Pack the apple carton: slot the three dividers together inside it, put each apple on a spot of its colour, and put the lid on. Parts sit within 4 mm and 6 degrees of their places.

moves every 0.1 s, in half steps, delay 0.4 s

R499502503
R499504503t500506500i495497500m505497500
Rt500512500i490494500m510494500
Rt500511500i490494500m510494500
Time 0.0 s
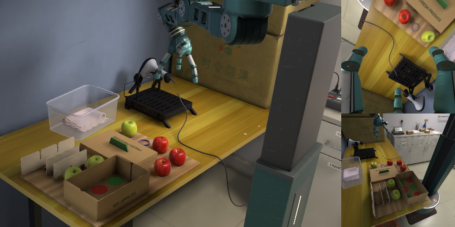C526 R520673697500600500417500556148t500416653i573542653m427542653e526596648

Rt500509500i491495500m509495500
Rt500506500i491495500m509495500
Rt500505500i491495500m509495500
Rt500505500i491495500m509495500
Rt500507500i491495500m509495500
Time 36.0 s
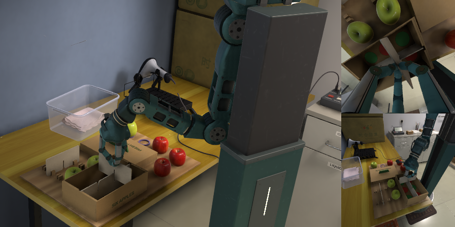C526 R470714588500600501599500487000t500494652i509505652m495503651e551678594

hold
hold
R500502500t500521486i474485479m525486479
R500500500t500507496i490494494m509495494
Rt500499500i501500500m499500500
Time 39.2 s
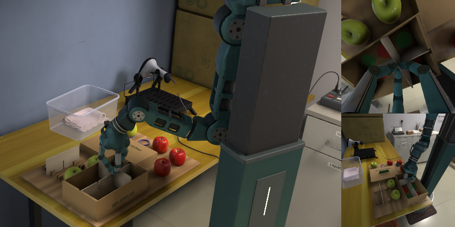C526 R471719588500600500599500487004t500492652i512507652m492504652e552678594

Rt500503501i502501501m502499501
Rt500504500m503498500
Rt500504500m504498500
Rm504498500
Rt500511494i486492493m513492492
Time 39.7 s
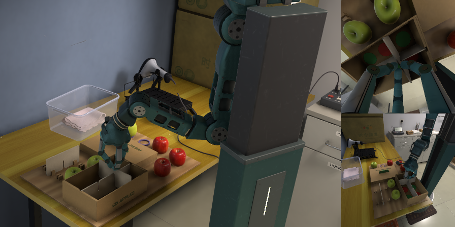C526 R471715588500600500599500487007t500491652i514508652m491505652e551678594

Rt500522486i473485482m526485479
Rt500517490i481489489m521488485
R500504500t500509495i494497497m511493492
R500514500t500502498i503502502m503498498
R500526500
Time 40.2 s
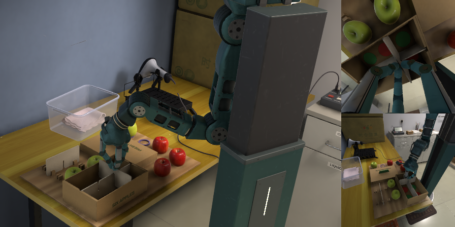C526 R471715588500600500599500487000t500494653i509505650m493504653e551678594

R500528500m503498498
R500526500t500503498
hold
hold
hold
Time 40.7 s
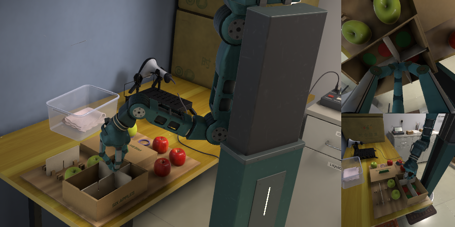C526 R471717588500600500599500487000t500493652i508505650m493504653e552678594

R501502502m503498498
R500496500t500499499i502501501m500500498
R500490500t500492500i505503502m494504500
R496484502500502500500i502501502
R487478509497512499500t500489501i506503502m491505501
R474474515496524497500t500491500i506503501m492505500
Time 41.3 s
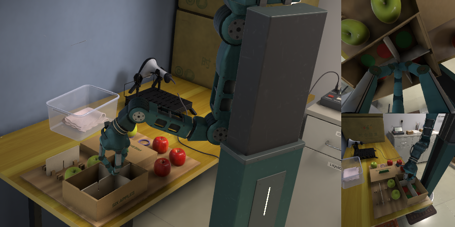C526 R471720588500600500599500487001t500493652i509505650m493504652e552678594

R465478520495532496500t500494500m494503500
R460488523495534496500
R460496523495536496500m499500500
R460500523496536497500
R462502522496536497500t500501500m501499500
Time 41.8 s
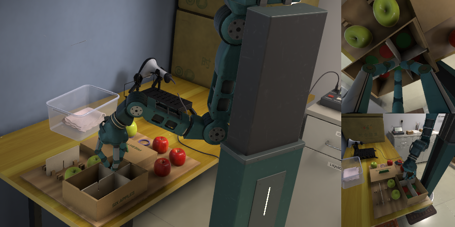C526 R467714590501600499597499476021t500480652i515509652m483510652e545677593

R461504525496536497500
R461504525496538497500
R461504525496538497500
R463504524495536498500
R461504525496536500500
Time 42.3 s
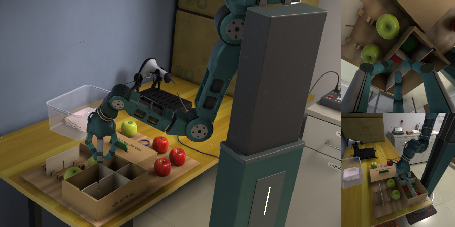C526 R457713596503600494585494447025t500479652i517510652m482510652e532675593

R463504524496536500500
R463504524496536500500
R461504525496536500500
R461504525494536501500
R463502524494538501500
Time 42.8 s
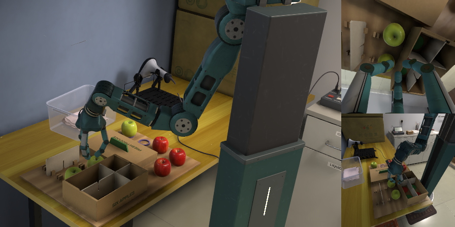C526 R447714602502599488563490423024t500480652i517510652m482510652e520671595

R462502522496538500500
R460504523496536502500
R461504525495536503500
R463504524495536503500
R463502524495536503500
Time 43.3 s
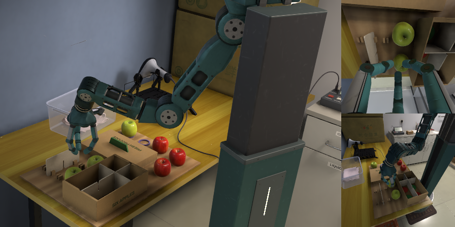C526 R437714608497599483534485407024t500480652i517510652m482510652e509666597

R464504523496536502500
R465504520496534502500
R472504516496526502500
R481502512497516504500
R492502506499508503500
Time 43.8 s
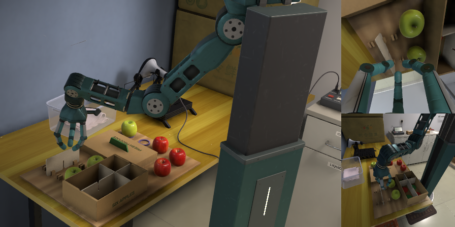C526 R427714614489598481503481402024t500480652i517510652m483510652e499658601

R498502501
hold
hold
R498510501
R498522501
